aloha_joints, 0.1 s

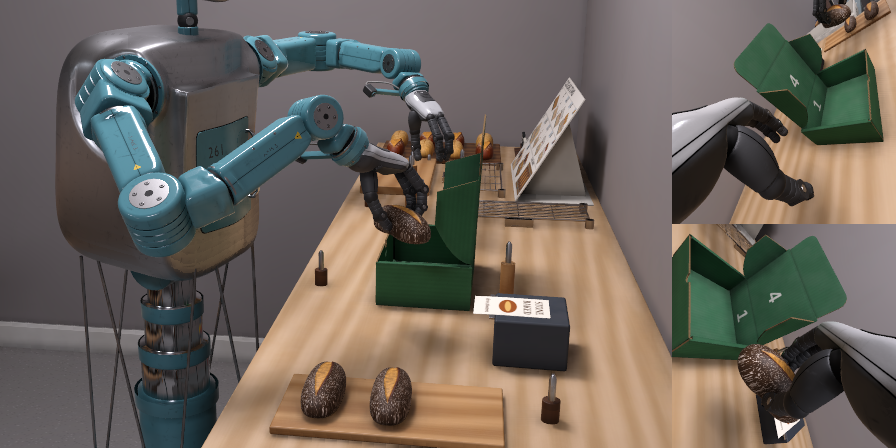R joints 58 42 -45 117 56 -69 -3, 523 -130 189, 32 0 -95, 54 82 18, 37, tips 15 20 124, 21 72 125, 4 72 125. L joints 47 91 -41 123 96 -41 -9, 438 321 198, 15 -11 -98, -77 61 -18, 70, tips 15 -4 124, 21 -89 125, 4 -89 125. Torso joints 316. Base. Camera 958 -1477 593, -36 89 -28, 93 38 0
[0.813, 1.585, -0.719, 2.143, 1.679, -0.721, -0.158, 0.73, 0.015, -0.004, 0.124, 0.021, -0.089, 0.125, 0.004, -0.089, 0.125, 1.020, 0.735, -0.782, 2.038, 0.972, -1.199, -0.044, 0.38, 0.015, 0.020, 0.124, 0.021, 0.072, 0.125, 0.004, 0.072, 0.125, 0.316, 0.000, 0.000, 0.000]

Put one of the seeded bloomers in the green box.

[0.813, 1.585, -0.719, 2.143, 1.678, -0.721, -0.158, 0.73, 0.016, -0.004, 0.124, 0.021, -0.089, 0.125, 0.004, -0.089, 0.125, 1.022, 0.666, -0.827, 2.116, 0.966, -1.220, -0.039, 0.34, 0.015, 0.022, 0.124, 0.021, 0.070, 0.125, 0.004, 0.071, 0.125, 0.316, 0.000, 0.000, 0.000]
